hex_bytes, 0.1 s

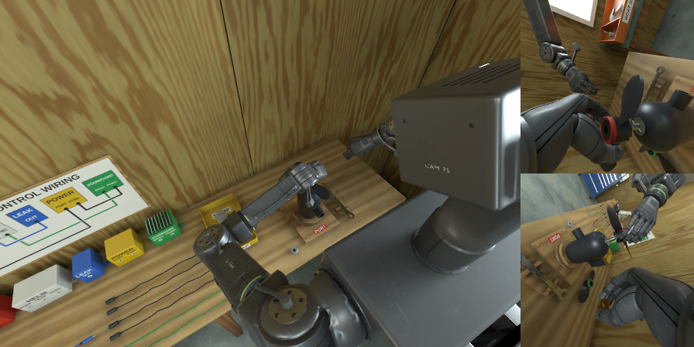R 282 749 677, -21 90 39, -94 -8 -33, 11, tips 12 27 105, 20 51 104, 5 52 105, -8 36 47, -19 35 43. L 107 712 550, -25 84 48, -90 -2 -44, 43, tips 12 -11 104, 18 -68 106, 3 -67 106, -11 -67 102, -23 -69 92. Base. Camera 976, -8 77 63, 99 10 0

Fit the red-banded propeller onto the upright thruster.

800800800800800800FFF8008008008008008008008008008008008008008008007DD7FE7C17F88497D48FA7FF7C78008008268008008388008008358007FF83E801800800800
